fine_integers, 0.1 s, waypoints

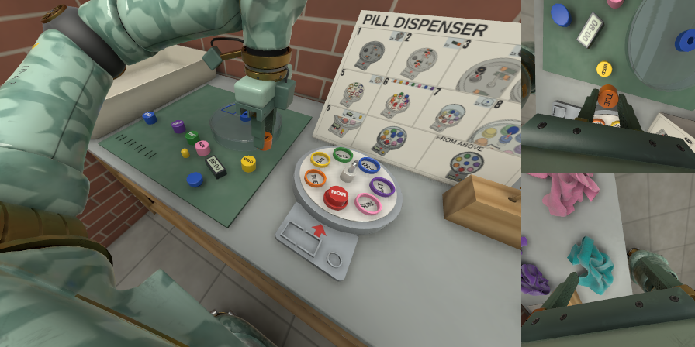R 360 -523 218, 0 0 -100, -100 -1 0, 110. L 486 187 106, 0 1 -100, 100 6 0, 34. Base. Head 32 50. Camera 238 40 330, 54 34 -77, 53 -85 0
35965,-52345,21810,-22259,22139,17,11000,48590,18687,10576,-21462,-22830,-115,3387,0,0,0,5565,8736

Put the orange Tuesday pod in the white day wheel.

35985,-52325,21777,-22255,22154,54,11000,49006,10428,9914,-21551,-22950,115,3185,44,22,-1,5443,8763
